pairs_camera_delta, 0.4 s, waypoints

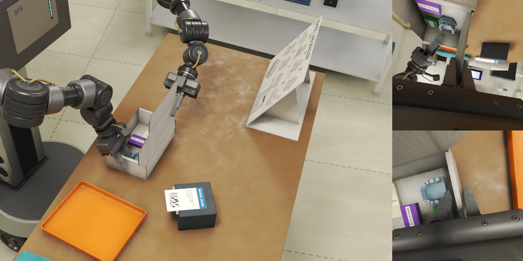R -222 99 1558, 35 77 54, -39 64 -66, 24. L -82 -61 1594, -38 91 -16, 91 35 -21, 8. Base. Camera 2067, 7 -70 -71

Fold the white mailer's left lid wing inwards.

R: position x=-25 y=-26 z=-74 rotation rx=+17.9 ry=-0.6 rz=+0.1 grip=-16 | L: position x=+0 y=+0 z=+0 rotation rx=+0.0 ry=-0.1 rz=+0.0 grip=-8 | base forward=+0 left=+0 turn_left=+0.0
